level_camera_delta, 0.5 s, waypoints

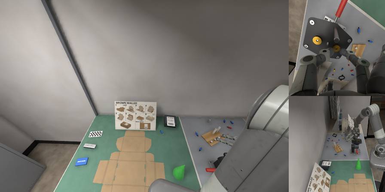R 575 654 230, 5 99 9, -38 -7 92, 16, tips 0 -20 176, 30 125 157, 0 18 178, -30 124 157. Base. Camera 903, 0 62 79, 100 0 0

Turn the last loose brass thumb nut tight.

R500511499503465494494t500504499i500500501m500495499r500501500 B500500500
